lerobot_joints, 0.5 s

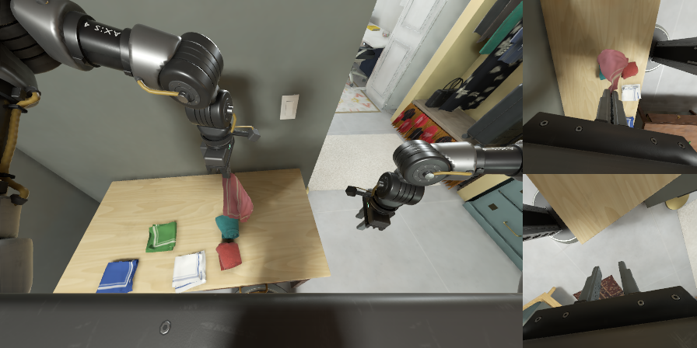R joints 94 55 -118 132 -70 -15 89, 363 -340 1058, 0 0 -100, 97 -26 0, 31. L joints 116 15 -108 117 -69 18 97, 441 102 1228, 0 1 -100, -100 9 0, 2. Torso joints 940. Base. Head 0 52. Camera 125 0 1629, 61 0 -79, 0 -100 0
{"right_j1.pos": 93.7, "right_j2.pos": 54.6, "right_j3.pos": -117.5, "right_j4.pos": 131.9, "right_j5.pos": -69.6, "right_j6.pos": -14.5, "right_j7.pos": 89.1, "right_grip.pos": 28, "left_j1.pos": 116.2, "left_j2.pos": 14.8, "left_j3.pos": -108.0, "left_j4.pos": 117.5, "left_j5.pos": -68.9, "left_j6.pos": 17.5, "left_j7.pos": 96.6, "left_grip.pos": 2, "t1.pos": 940.0, "forward.pos": 0.0, "left.pos": 0.0, "turn_left.pos": 0.0, "pan.pos": 0.0, "tilt.pos": 52.1}

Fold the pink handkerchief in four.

{"right_j1.pos": 93.7, "right_j2.pos": 54.7, "right_j3.pos": -117.6, "right_j4.pos": 131.8, "right_j5.pos": -69.6, "right_j6.pos": -14.5, "right_j7.pos": 88.8, "right_grip.pos": 28, "left_j1.pos": 113.8, "left_j2.pos": 9.4, "left_j3.pos": -106.8, "left_j4.pos": 112.7, "left_j5.pos": -69.4, "left_j6.pos": 16.9, "left_j7.pos": 108.7, "left_grip.pos": 0, "t1.pos": 940.0, "forward.pos": 0.0, "left.pos": 0.0, "turn_left.pos": 0.0, "pan.pos": 0.0, "tilt.pos": 52.1}
